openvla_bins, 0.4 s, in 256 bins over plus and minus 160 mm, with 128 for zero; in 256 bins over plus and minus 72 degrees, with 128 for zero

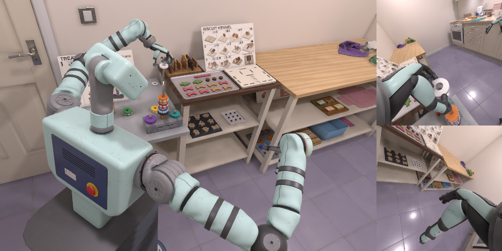R 343 137 914, -8 75 65, 53 -53 67, 81, tips 13 -10 103, 18 89 104, 3 90 105. L -116 -277 1176, 7 97 25, -95 14 -29, 26, tips 13 -13 91, 13 -66 91, 5 -37 57. Base. Camera 942, 8 -75 -65

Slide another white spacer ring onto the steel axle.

128 128 128 128 128 128 255 128 128 128 128 128 128 128 128 128 125 151 149 128 128 128 70 128 128 128 128 128 128 128 128 128 128 128 128
